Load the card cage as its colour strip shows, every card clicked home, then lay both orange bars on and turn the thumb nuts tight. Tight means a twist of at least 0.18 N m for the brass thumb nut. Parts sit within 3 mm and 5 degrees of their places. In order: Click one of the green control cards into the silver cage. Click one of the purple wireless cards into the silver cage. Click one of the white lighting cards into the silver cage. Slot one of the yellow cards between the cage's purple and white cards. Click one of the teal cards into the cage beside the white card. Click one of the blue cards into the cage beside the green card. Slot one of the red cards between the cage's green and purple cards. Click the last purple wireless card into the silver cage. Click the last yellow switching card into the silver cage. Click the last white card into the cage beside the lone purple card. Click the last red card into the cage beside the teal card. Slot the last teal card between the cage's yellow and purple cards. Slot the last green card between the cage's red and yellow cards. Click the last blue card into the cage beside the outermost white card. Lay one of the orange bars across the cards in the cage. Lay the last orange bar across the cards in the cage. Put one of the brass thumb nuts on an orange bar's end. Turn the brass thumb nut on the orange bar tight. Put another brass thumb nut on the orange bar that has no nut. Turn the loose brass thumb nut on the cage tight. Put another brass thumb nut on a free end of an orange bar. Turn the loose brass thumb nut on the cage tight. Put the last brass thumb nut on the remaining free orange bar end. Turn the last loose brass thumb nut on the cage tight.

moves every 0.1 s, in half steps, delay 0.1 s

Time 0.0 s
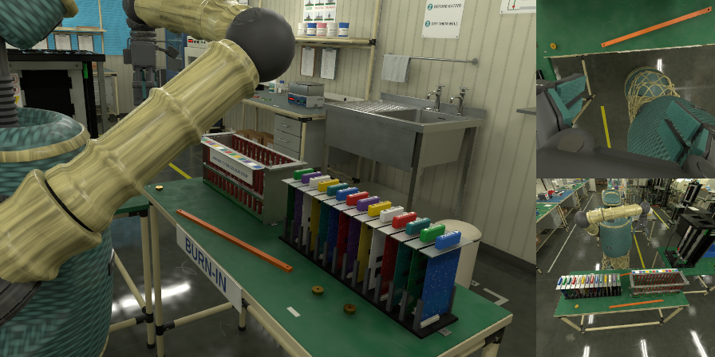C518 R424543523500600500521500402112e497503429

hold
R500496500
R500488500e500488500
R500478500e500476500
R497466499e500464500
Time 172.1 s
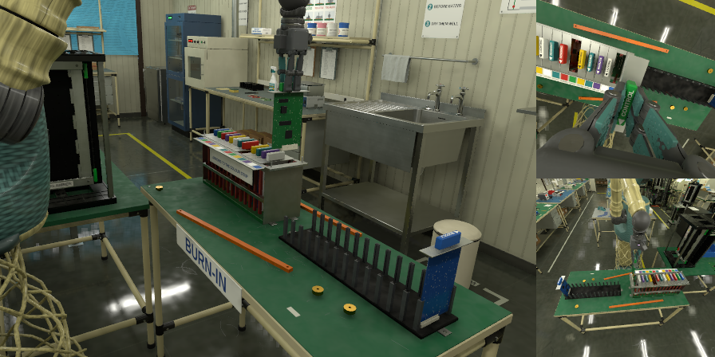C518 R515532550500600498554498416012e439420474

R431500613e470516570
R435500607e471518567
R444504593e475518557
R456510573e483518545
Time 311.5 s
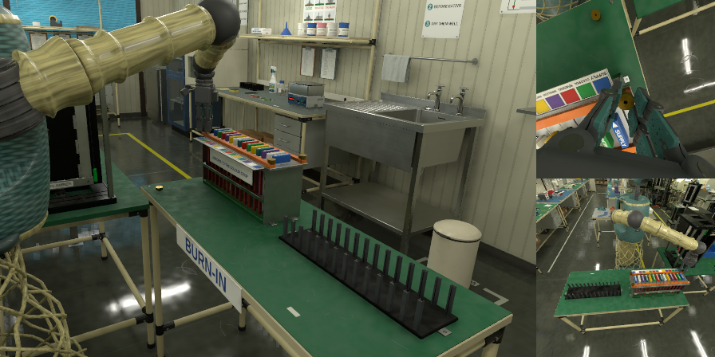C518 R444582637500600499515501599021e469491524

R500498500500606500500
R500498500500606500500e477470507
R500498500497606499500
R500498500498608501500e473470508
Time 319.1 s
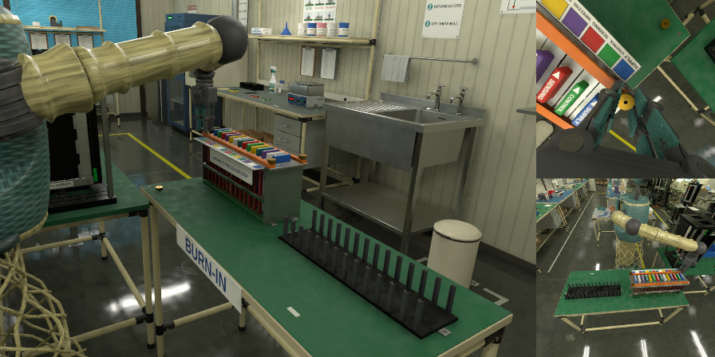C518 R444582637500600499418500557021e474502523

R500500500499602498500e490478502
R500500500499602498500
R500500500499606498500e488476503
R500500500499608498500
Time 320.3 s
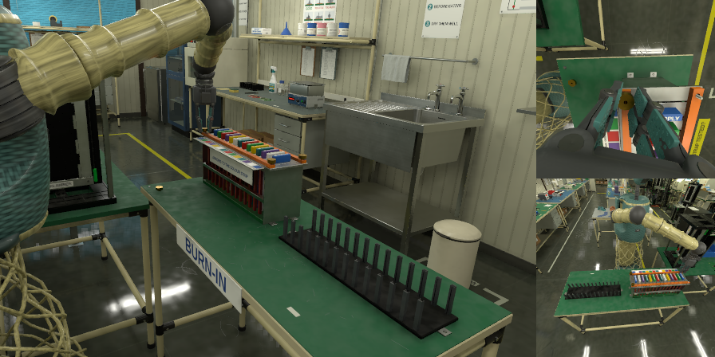C518 R444582637500600499599500515021e465486525

R500500500500610500500e472468507
R500500500499612498500
R500500500499612498500e465466510
R500500500499614498500
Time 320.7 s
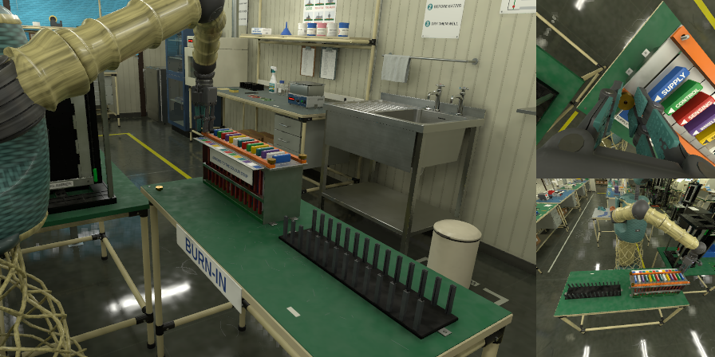C518 R444582637500600499579500438021e459479527

R500500500500614500500e459468512
R500500500499612498500
R500500500497612499500e454470514
R500500500497614499500
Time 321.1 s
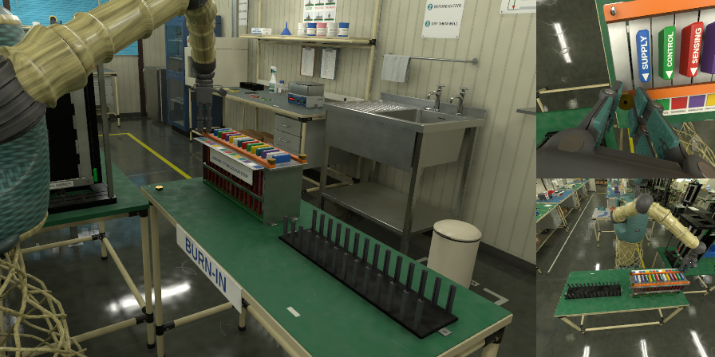C518 R444582637500600499506499400021e450472529

R500500500499614498500e448472516
R500500500499612498500
R500500500499604498500
R500500500499592498500e452482515
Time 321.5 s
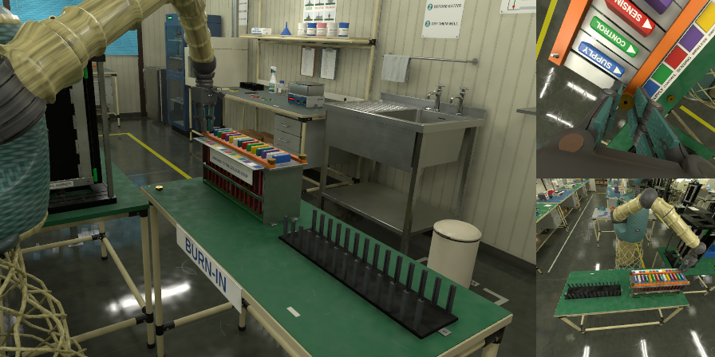C518 R444582636499600499430499429021e440466532

R500500500499574498500
R500500500500552500500
R500500500500530500500
hold
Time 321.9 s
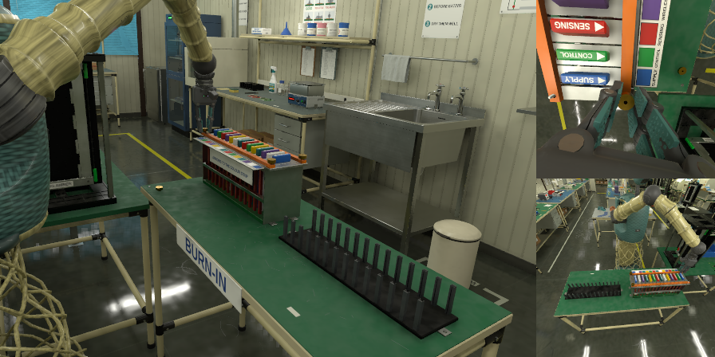C518 R444582636500600499404499471021e431463534

hold
R500500500500500500511
hold
hold
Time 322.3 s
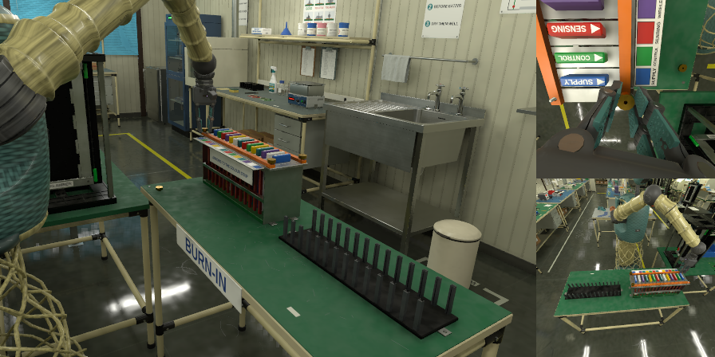C518 R444583636500600499404499473030e430462534

hold
hold
R498492501
R498480501
R500480500500484500500
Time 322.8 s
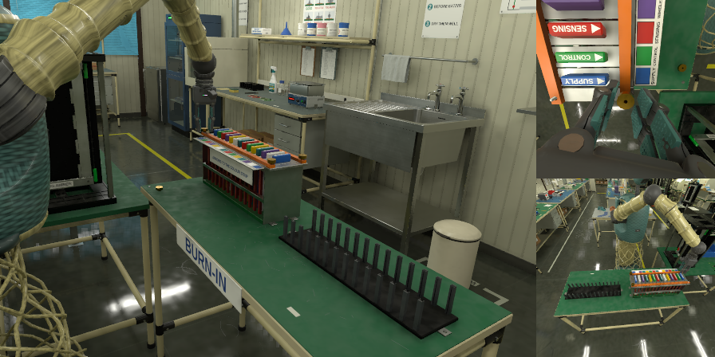C518 R444581637500600499404499473032e430462534

R500490500500460500500
R502500499498430501500e541516490
R502502499500404500500
R502500499500390500500e558524484
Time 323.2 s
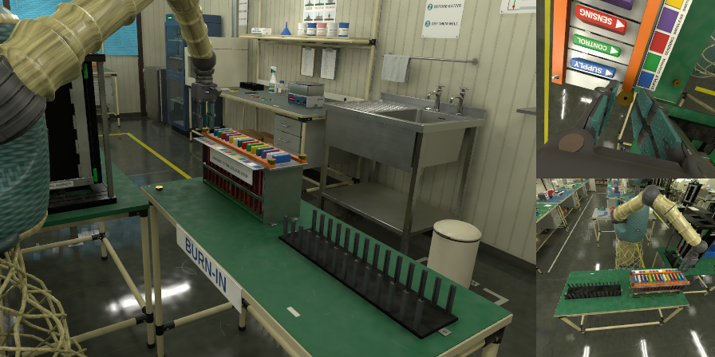C518 R444579637500600499416499446032e434462533

R497500499500388500500
R498500501500386500500e554532485
R500500500500386500500
R502500499500386500500e549534489
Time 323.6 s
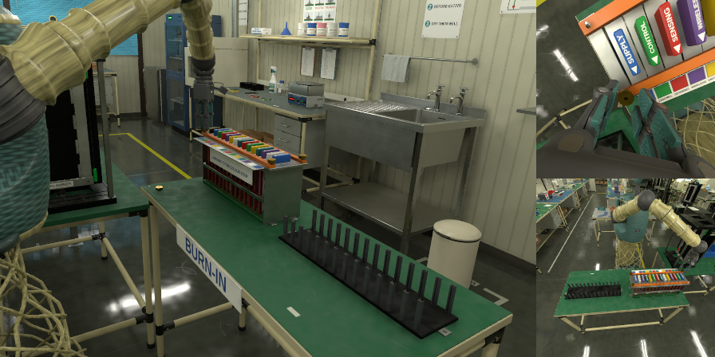C518 R444580637500600499493499400032e446468529

R500500500500386500500
R500502500500386500500e543536489
R500500500500388500500
R499500498499388503500e536536492
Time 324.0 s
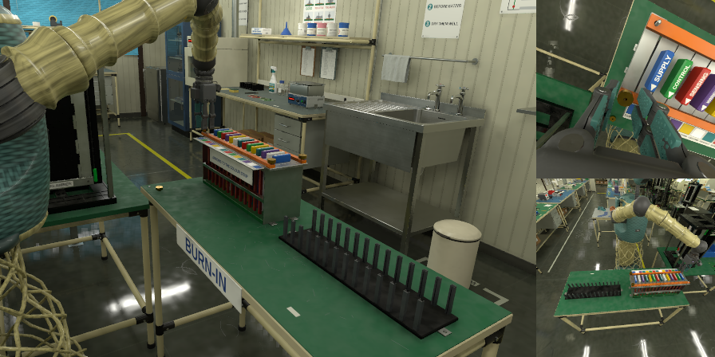C518 R444580637500600499563499422032e455475527

R499500498498390501500
R498500501500390500500e531536492
R498500501500392500500
R500500500501392502500e528534493
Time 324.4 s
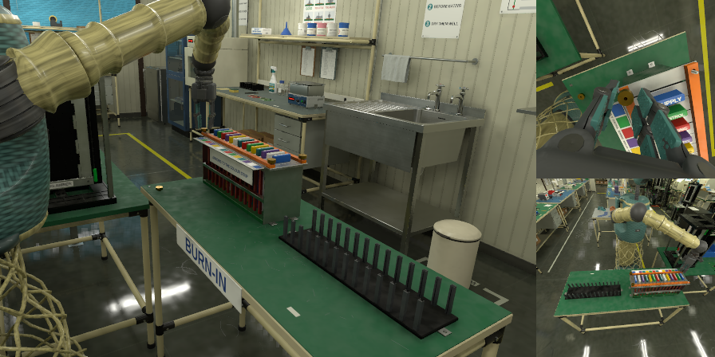C518 R444579637500600498600500503032e462482525

R500500500501392502500
R500500500500392500500e521532494
R498500501500392500500
R500500500500392500500e517528495
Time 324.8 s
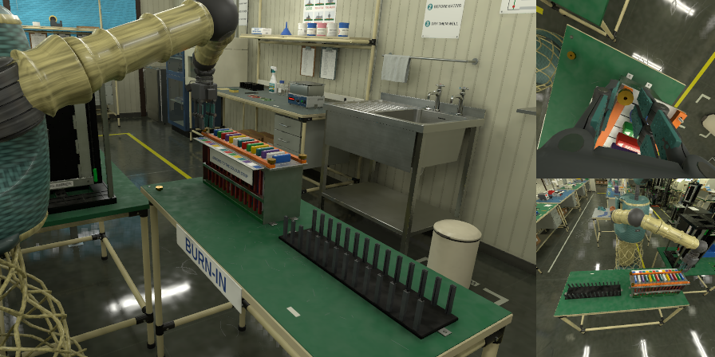C518 R444580637500600498567501574032e467489524

R500500500500392500500
R499502498501394502500e516526496
R500500500501394502500e516530496
R500500500500396500500
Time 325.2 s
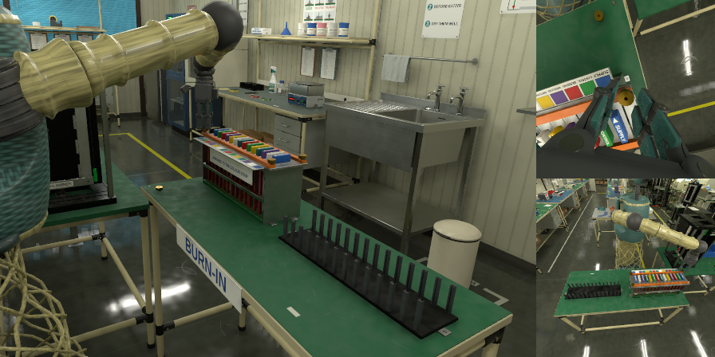C518 R444580637500600499493501600032e471494523

R498500501500396500500e510524498
R497500499500398500500
R500500500500404500500e510524498
R500500500500412500500
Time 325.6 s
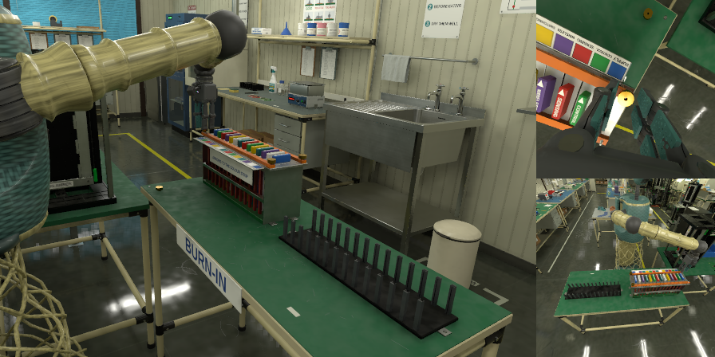C518 R444579637500600498426501567032e473500523

R498510501501430502500
R500518500500450500500
R500518500500472500500e504518500
hold
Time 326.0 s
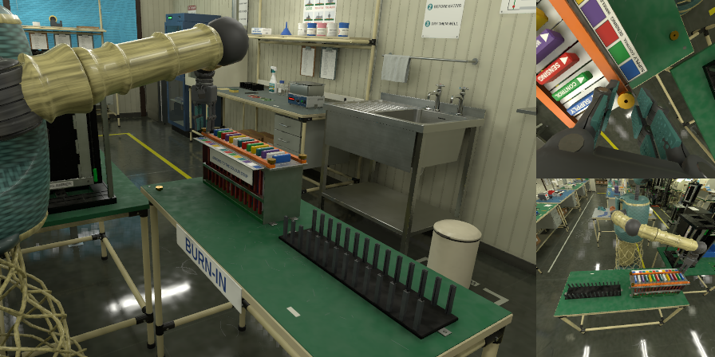C518 R444582637500600498403501526032e474503523

hold
R499498498500500500500
hold
R500498500500500500468
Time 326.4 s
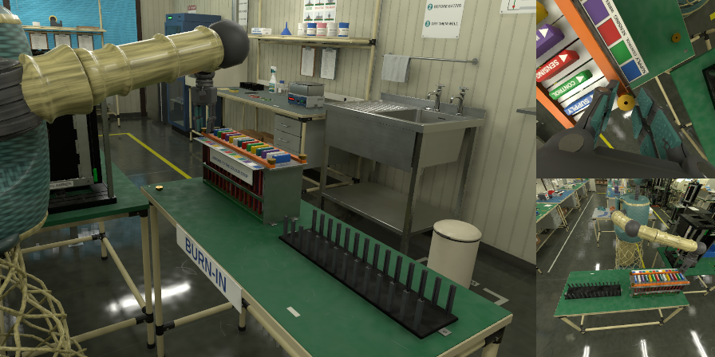C518 R444583637500600499403500524032e475505523

hold
hold
R500500500
R500500500500502500500
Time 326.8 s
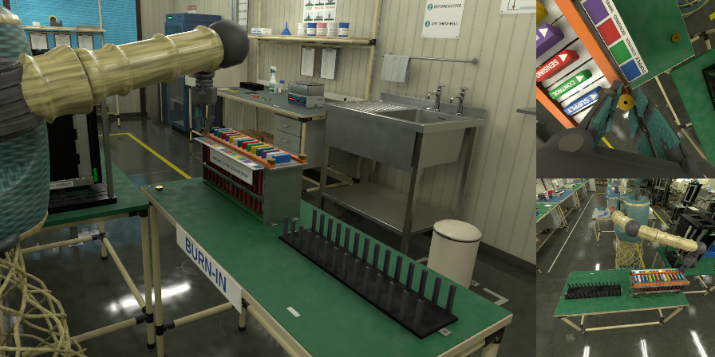C518 R444582637500600499403500524023e475505523

R500500500500520500500
R500500500500542500500
R500500500500568500500e496490501
R500500500499592498500
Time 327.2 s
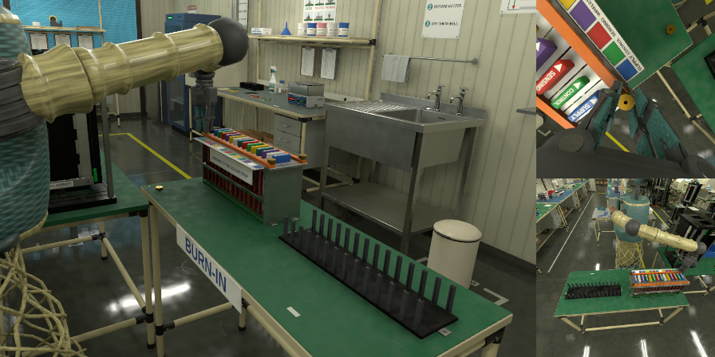C518 R444582637500600499411500545022e474504523

R500500500499602498500e492480501
R500500500499602498500
R500500500499602498500e490480502
R500500500499604498500
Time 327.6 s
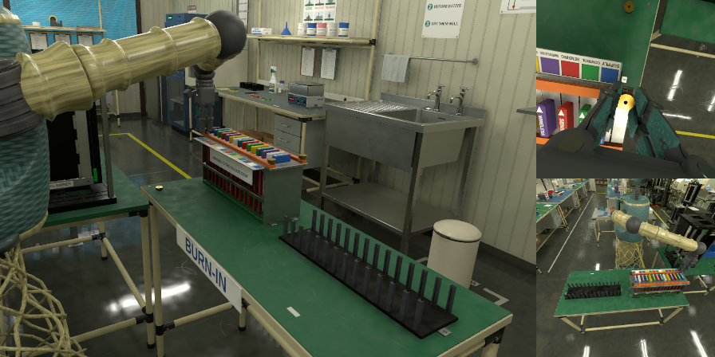C518 R444582637499600499465501594021e473500523

R500500500499604498500e488476503
R500500500499604498500
R500500500499608498500e484474504
R500500500497608499500
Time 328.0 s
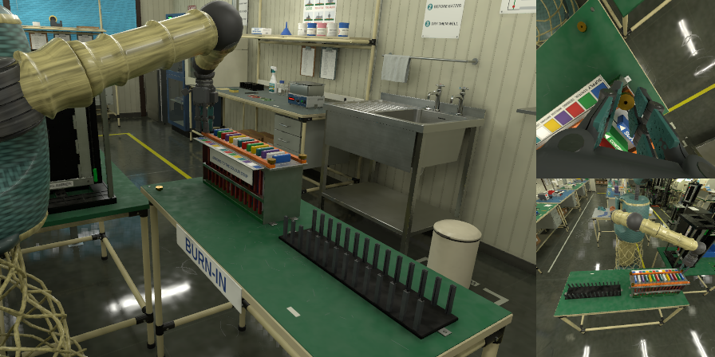C518 R444583637500600499541501591021e470494524

R500500500498606501500e481472505
R500500500500608500500e481470505
R500500500499608498500
R500500500499610498500e477470507
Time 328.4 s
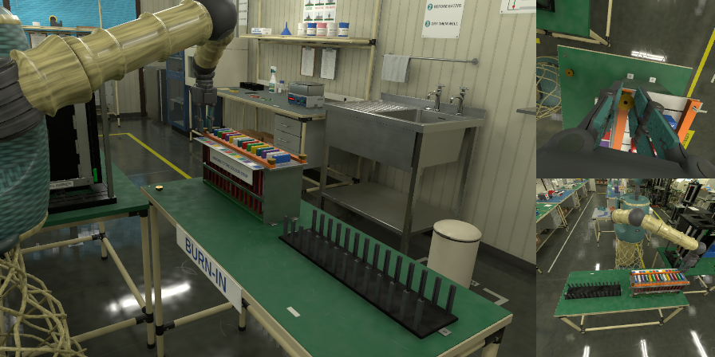C518 R444583637500600499594501534021e467489524

R500500500499608498500
R500500500500608500500
R500500500500608500500e471470509
R500500500497610499500
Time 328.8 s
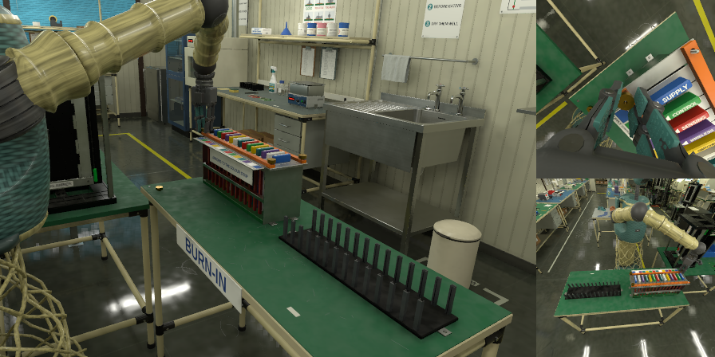C518 R444583637500600499589500455021e461481526

R500500500497612499500e464470512
R500500500499614498500
R500500500499612498500e459466512
R500500500499612498500
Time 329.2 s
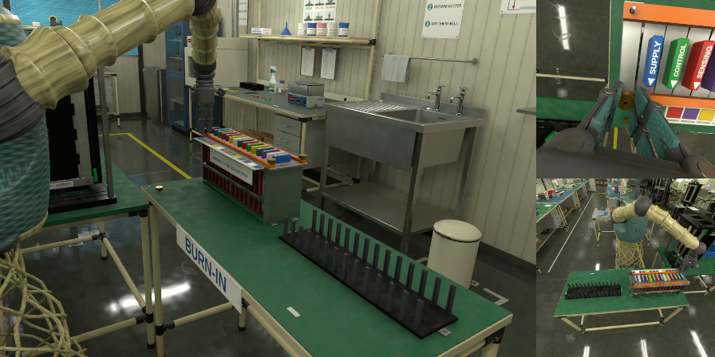C518 R444583637499600499526499403021e454475528

R500500500499612498500e451468513
R500500500499614498500
R500500500499614498500e446474517
R500500500497604499500
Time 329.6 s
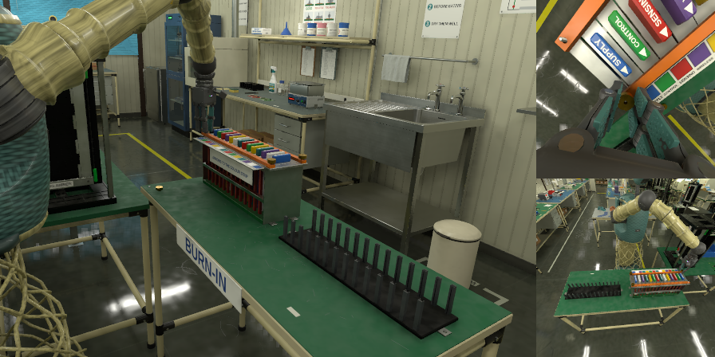C518 R444583636499600499445499417021e444468530

R500500500497590499500
R500500500499572498500
R500500500499554498500e473492508
R500500500500530500500
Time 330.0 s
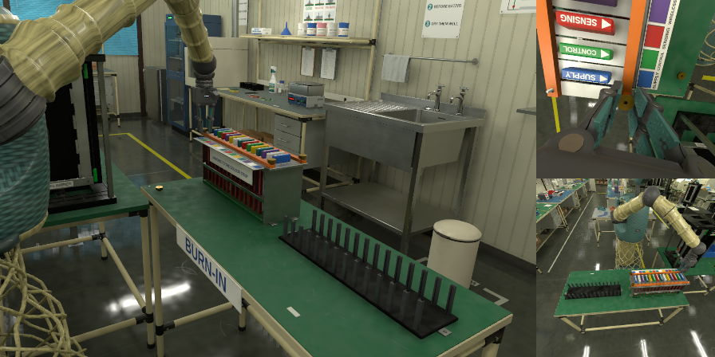C518 R444583636500600499407499464021e434464533

R500500500500512500500
hold
hold
R500500500500500500511
hold
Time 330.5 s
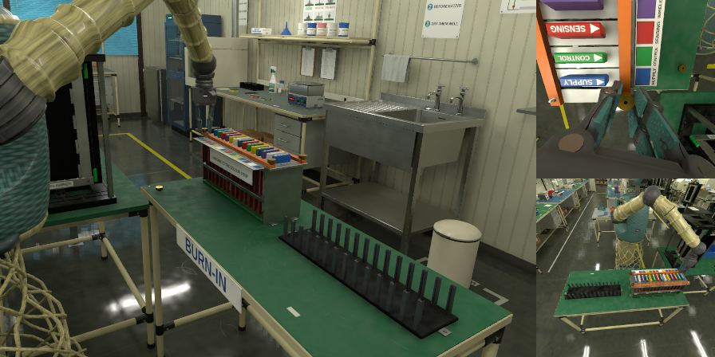C518 R444583636500600499404499473021e433463534

hold
hold
R498496501
R498486501
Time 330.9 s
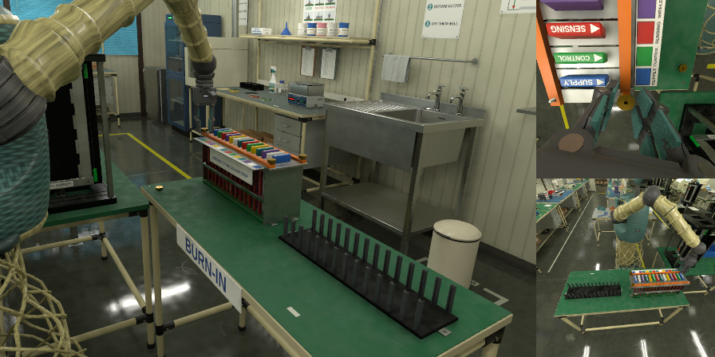C518 R444583636500600499404499473032e433463534

R500478500500492500500
R500484500500470500500
R502494499500444500500
R502500499500414500500e547518488
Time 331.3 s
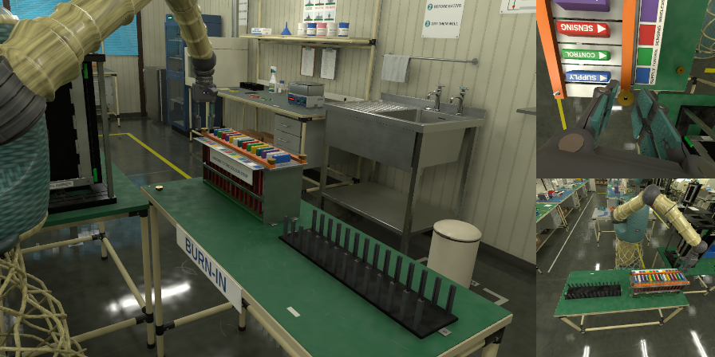C518 R444580637500600499407499464032e433462533

R500502500500392500500
R499500498500384500500e559528485
R499500498500384500500
R500500500500382500500e552534486
